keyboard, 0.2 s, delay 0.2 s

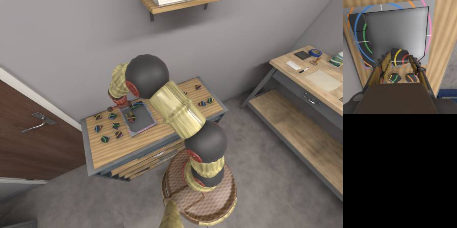R -290 788 439, 0 100 -1, 49 0 -87, 56. Base. Camera 870, 0 86 51, 100 0 0

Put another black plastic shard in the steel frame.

> d7 f4 w29 x6
